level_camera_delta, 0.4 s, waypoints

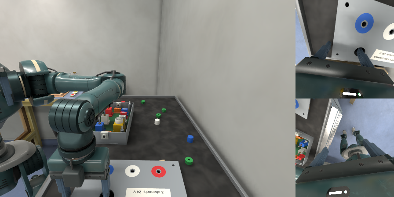R -386 156 313, 0 100 0, -71 0 -70, 110. L -133 347 253, 1 100 0, 100 -1 1, 82. Base. Camera 1457, 1 37 93, 100 -3 0

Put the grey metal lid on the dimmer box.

R500500500 L500499500500499500474 B500500500
